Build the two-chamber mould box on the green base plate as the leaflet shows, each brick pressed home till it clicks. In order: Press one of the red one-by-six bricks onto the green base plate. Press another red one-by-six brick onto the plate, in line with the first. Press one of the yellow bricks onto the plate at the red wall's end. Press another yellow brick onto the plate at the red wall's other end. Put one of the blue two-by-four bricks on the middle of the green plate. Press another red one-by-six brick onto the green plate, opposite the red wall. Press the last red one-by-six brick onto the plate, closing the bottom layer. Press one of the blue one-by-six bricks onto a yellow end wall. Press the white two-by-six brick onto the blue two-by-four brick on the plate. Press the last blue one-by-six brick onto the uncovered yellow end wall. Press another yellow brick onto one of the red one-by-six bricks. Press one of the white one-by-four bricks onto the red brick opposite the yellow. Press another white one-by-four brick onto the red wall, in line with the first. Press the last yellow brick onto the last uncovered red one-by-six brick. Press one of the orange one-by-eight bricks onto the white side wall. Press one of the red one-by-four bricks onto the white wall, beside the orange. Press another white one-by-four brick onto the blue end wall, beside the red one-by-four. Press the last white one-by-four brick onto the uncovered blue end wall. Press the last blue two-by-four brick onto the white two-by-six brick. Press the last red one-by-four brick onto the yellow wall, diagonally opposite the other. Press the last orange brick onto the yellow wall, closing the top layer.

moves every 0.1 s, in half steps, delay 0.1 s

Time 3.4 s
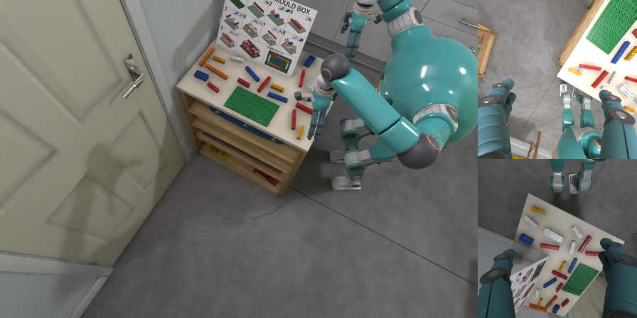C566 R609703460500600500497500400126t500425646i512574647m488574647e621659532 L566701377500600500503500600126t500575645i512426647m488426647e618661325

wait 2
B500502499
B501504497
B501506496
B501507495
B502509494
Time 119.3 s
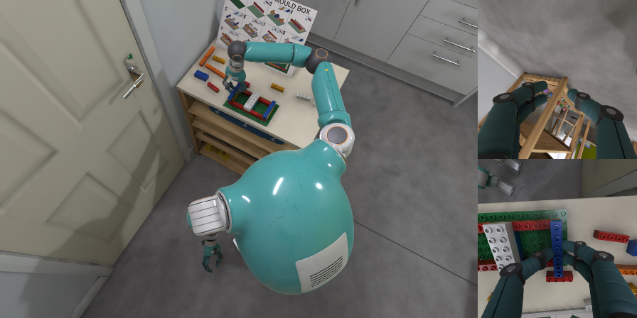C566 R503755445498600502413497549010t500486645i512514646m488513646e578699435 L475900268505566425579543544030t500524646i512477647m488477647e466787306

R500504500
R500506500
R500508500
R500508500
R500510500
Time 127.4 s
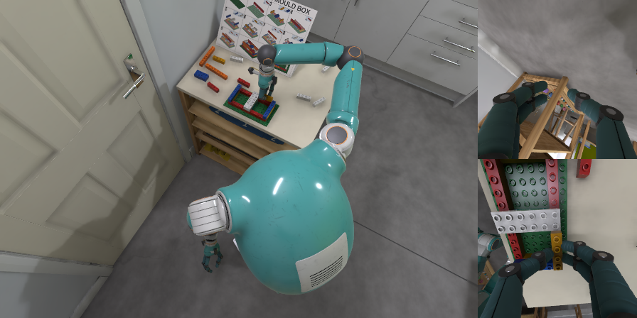C566 R537753436509600499550496587009t500486644i512513646m488513646e605693432 L475900268505566425579543544030t500524646i512477647m488477647e466787306

R503510499506500510500t500524488i500480491
R503512499508500511500
R503510499505500507500
R502508501
R500508500
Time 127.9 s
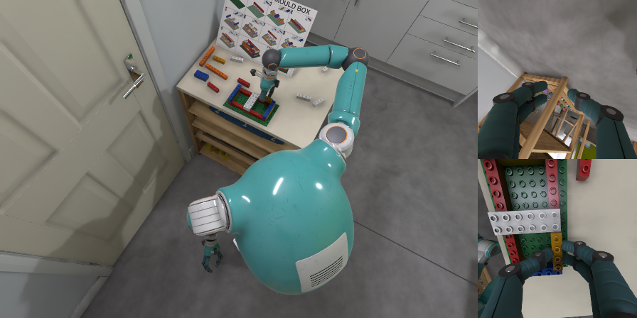C566 R537756436502600504550496587010t500486644i512513646m488513646e610694430 L475900268505566425579543544030t500524646i512477647m488477647e466787306

R500508500
R500512500
R500516500
R500520500
R500524500
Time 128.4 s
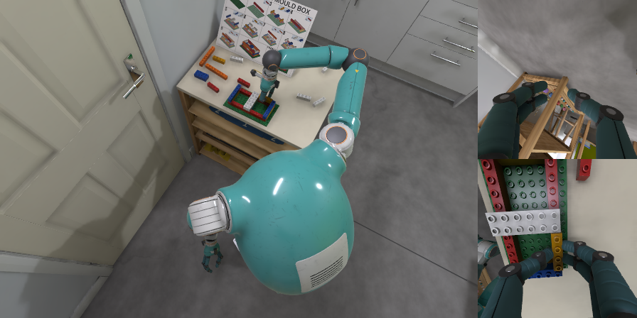C566 R537757436502600504550495587009t500487644i512513646m488513646e610694430 L475900268505567425579543544030t500524646i512477647m488477647e466787306

R500528500
R500524500498500499500t500524486
R502524501t500525486i500479490m500478490
Rt500526485i500478490
Rt500527484i500477489m500477489
Rt500528484m500476489
R500522500t500522489i500482492m500482492
R500512500t500508497i500494498m500493498
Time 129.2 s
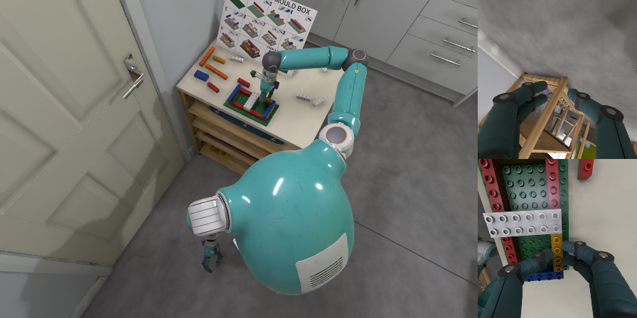C566 R537758436502600504550495587009t500487643i512513645m488513645e610695431 L475900268505567426579543544030t500524646i512477647m488477647e466787306

R502504501t500499500i500501500m500501500
R502502501t500498500i500502500m500502500
R500498500t500497500i500503500m500503500
R500488500
R503478499t500497500i500502500m500502500
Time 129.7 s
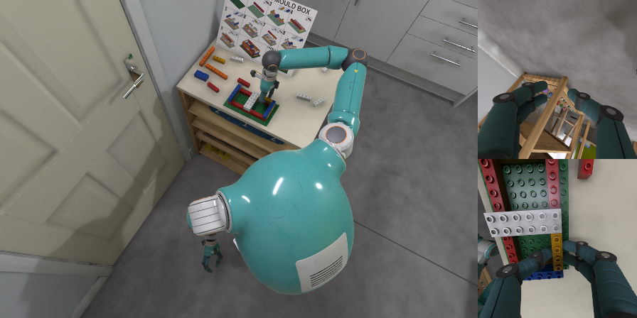C566 R537757436502600503550496587016t500483644i512516645m488516646e610694430 L475900268505566425579543544030t500524646i512477647m488477647e466787306

R515468501500498500500i500503500m500504500
R533466506500496500500t500497501i500504501
R562476511499492502500t500497501m500504501
R585490514497486501500
R599500517497482501500t500498501
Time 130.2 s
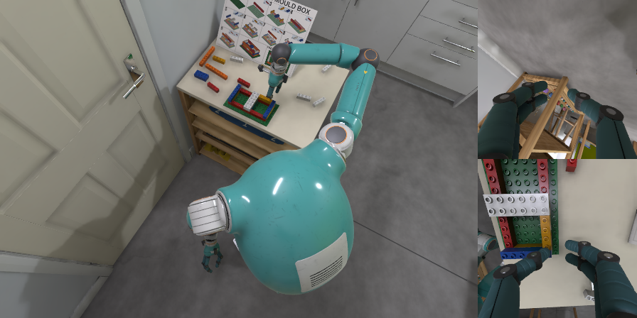C566 R549750438501600503544497590024t500479645i512520646m488521646e622690425 L475900268505566425579543544030t500524646i512477647m488477647e466787306

R602506516497482501500t500498501i500501500
R599510517497482501500
R595512517497482501500
R580514514497486501500
R564516510498492499500
